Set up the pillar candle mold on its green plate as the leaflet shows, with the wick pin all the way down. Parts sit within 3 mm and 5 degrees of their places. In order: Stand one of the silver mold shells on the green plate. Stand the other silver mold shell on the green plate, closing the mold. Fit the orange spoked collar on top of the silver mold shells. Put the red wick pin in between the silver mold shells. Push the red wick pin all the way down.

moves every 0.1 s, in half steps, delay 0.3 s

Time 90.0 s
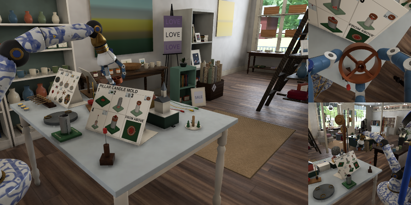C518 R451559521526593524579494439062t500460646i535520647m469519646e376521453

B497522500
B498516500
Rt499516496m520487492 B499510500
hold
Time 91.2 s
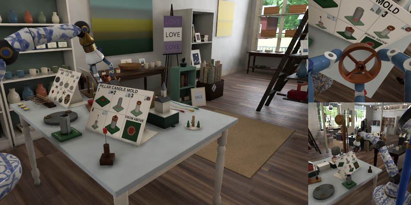C518 R436559532526593524579494439062t500460646i534521647m468518646e361521464

R428532513500494504500
R412540515500494504500
R402546517502492504500
R396550519500492504500
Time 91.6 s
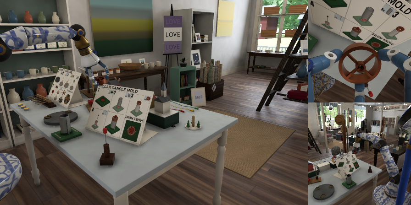C518 R428564534525594525580494440062t500460646i535521647m468518646e356518462

R394550519500492504500
R394550521500492504500
R394550521500492504500
R396550521498492502500
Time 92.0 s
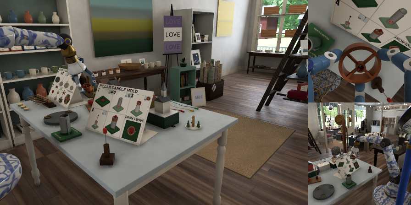C518 R407574538522594526583496445062t500460646i535520647m469518646e346513457

R396552521498492502500
R406554517498494502500
R422562515498494502500
R450566508
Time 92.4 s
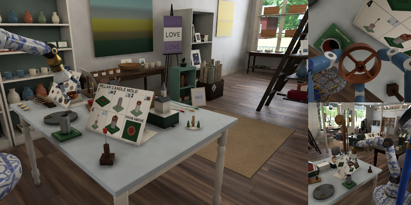C518 R385585542519594527586497450062t500460646i535520647m469518646e339510454

R478564504500496502500
R494552500t499516496m522488491
R500538498
R500520498
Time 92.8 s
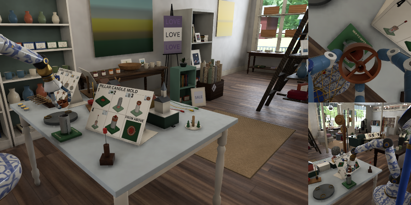C518 R371599545517595527588497453062t500460646i535520647m469518646e336510456

hold
hold
hold
hold
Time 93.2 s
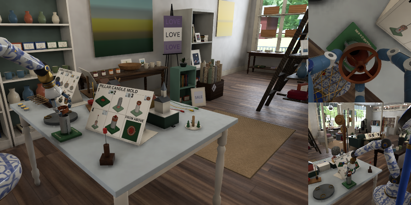C518 R370606545516595527589498454062t500460646i535520647m469519646e337511459

R500506500500500498500
R498514498
R498520498500498498500
R500520498
R502514504
R502508506498500500500
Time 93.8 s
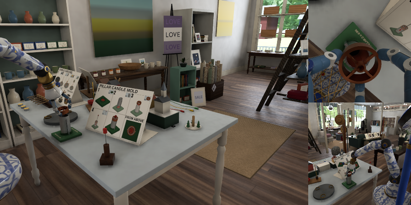C518 R370608545517595527589497454062t500460646i535520647m469519646e337512459

R502506506490500504500
R502506506482500508500
R504510506478500508500t499516496i481490494m521487492
R502514506480500506500
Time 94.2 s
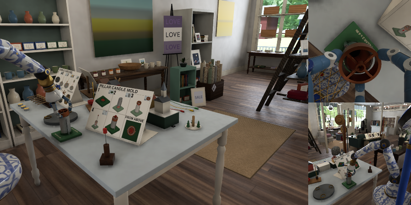C518 R370611546517595527589497455062t500460646i535520647m469519646e338513461

R500516504486500504500
R500516502492500504500
R500510500
hold
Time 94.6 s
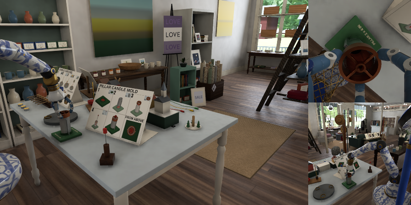C518 R371614546512598513589495455062t500460646i535520647m469519646e341516469

hold
R500500500t499512497i485493496m516490494
Rt500504499i495497499m506497499
Rt500499500i501500500m499500500
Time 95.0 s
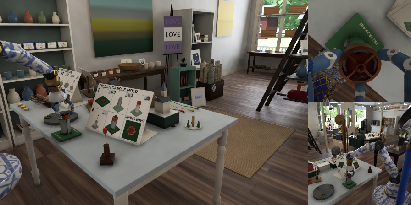C518 R371616547510599510589495455062t500460646i535520647m469519646e342518471

Rt500499500i501500500m499500500
Rt500498500i502501500m499501500
Rt500498500i502501500m499501500
Rt500494500i505503500m494503500
Rm492504500
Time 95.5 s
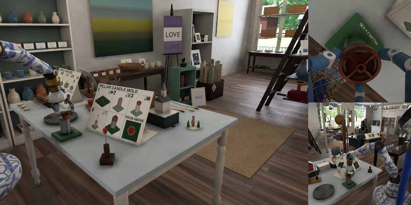C518 R371616547510599510589495455067t500458646i537522647m466520646e342518471

Ri503501500m494503500
hold
hold
hold
R500480500m499500500
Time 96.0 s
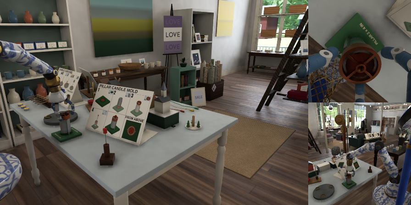C518 R371616547510599510589495455078t500453646i541524647m460524646e342518471

R500458500500502500500
R504438496502506498500
R512432488504510498500t500503500i498499500m503499500
R538440464508516498500t500508500i493496500m508496500
R563452439510524498500t500512500i490494500m510494500
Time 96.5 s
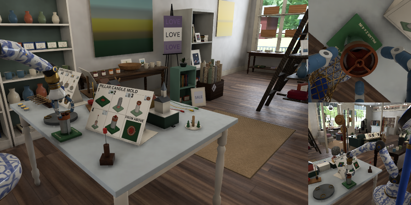C518 R371610547511599510589495454079t500453646i541523647m459523646e341517470

R579464423510528496500t500512500i490494500m510494500
R585472417510528496500t500505500i496498500m503498500
R587476415510528496500t500504499i493496498m507496498
R589478413510528498500t500501500i498499500m502499500
